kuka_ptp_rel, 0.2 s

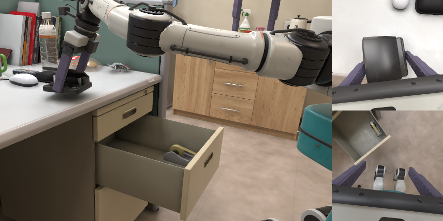R joints 129 -13 -94 43 -54 109 -119, 433 85 579, 0 0 -100, 0 -100 0, 128. L joints 106 70 -96 60 75 -86 -133, 506 679 387, 19 31 -93, 85 -52 1, 105. Torso joints 114. Camera -418 703 619, 88 -34 -33, -34 -94 6

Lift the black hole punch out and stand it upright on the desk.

R: PTP_REL {A1 0.00, A2 0.04, A3 0.00, A4 0.05, A5 0.00, A6 -0.01, A7 0.01}
L: PTP_REL {A1 -1.66, A2 -2.47, A3 0.43, A4 -7.54, A5 1.00, A6 2.60, A7 -5.25}
L: GRIP(94.6)
